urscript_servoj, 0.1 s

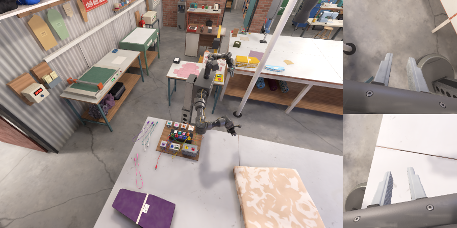R joints 93 79 -87 122 -62 -3 102, 495 -408 1106, 47 28 -84, 51 -86 -1, 27. L joints 99 107 -74 127 -79 17 86, 338 523 1163, 45 -27 -85, -50 -87 1, 27. Torso joints 834. Base. Camera 242 -1441 2391, -26 61 -75, 92 38 -1
servoj([1.6268, 1.3846, -1.5232, 2.1296, -1.0856, -0.0556, 1.7837]) # right
rq_move(193) # right
servoj([1.7359, 1.8703, -1.2944, 2.2227, -1.3829, 0.3045, 1.5034]) # left
rq_move(193) # left
set_torso([0.834])
set_base([0.000, 0.000, 0.0000])

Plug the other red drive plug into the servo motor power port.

servoj([1.6287, 1.3917, -1.5214, 2.1398, -1.0862, -0.0568, 1.7868]) # right
servoj([1.7384, 1.8786, -1.2909, 2.2290, -1.3839, 0.3082, 1.5027]) # left
set_base([0.005, 0.000, -0.0019])
